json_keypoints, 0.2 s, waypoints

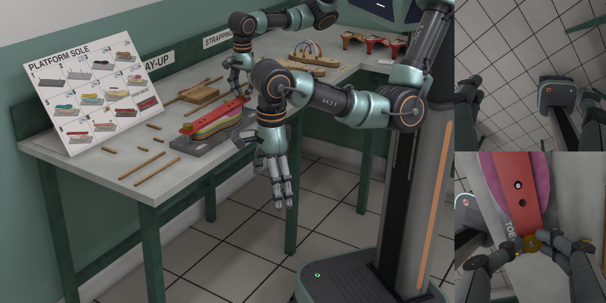R 343 -365 888, 0 0 -100, 44 -90 0, 18, tips 0 -18 145, 12 15 145, -12 20 147. L 528 334 971, 0 0 -100, 0 -100 0, 126, tips 0 75 145, 12 -74 147, -12 -74 147. Base. Camera 913 1261 1584, -27 -84 -47, -95 31 -2
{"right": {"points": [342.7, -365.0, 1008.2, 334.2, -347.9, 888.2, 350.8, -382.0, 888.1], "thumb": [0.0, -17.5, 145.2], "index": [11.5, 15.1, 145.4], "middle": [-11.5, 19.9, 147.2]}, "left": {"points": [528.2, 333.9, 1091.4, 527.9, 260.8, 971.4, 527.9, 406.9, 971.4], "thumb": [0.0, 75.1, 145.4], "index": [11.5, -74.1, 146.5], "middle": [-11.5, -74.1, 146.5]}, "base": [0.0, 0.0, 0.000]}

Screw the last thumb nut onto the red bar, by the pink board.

{"right": {"points": [341.9, -364.8, 1016.0, 332.4, -345.9, 896.0, 351.0, -383.7, 896.0], "thumb": [0.0, -20.4, 145.8], "index": [11.5, 17.6, 145.9], "middle": [-11.5, 22.6, 147.6]}, "left": {"points": [527.7, 333.3, 1091.8, 527.7, 260.1, 971.9, 527.6, 406.2, 971.8]}, "base": [0.2, 0.2, 0.000]}
